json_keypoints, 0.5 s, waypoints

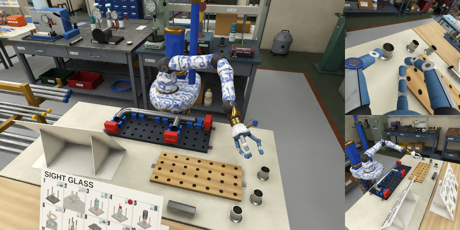R 570 538 91, 77 45 -45, 49 -87 -5, 40, tips 0 -56 147, 12 7 147, -12 7 147. Base. Camera 1297 375 818, -77 -21 -60, -26 97 -1
{"arm": {"points": [477.6, 484.0, 144.8, 555.4, 564.5, 92.3, 584.5, 512.4, 89.6], "thumb": [0.0, -56.1, 146.8], "index": [12.2, 6.7, 146.7], "middle": [-11.8, 6.9, 146.7]}, "base": [0.0, 0.0, 0.000]}

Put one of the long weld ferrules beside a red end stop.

{"arm": {"points": [488.9, 515.6, 104.2, 568.8, 596.7, 55.9, 599.0, 545.0, 56.1], "thumb": [0.0, -56.0, 146.8], "index": [12.1, 6.7, 146.7], "middle": [-11.6, 6.2, 146.4]}, "base": [0.0, 0.2, 0.000]}
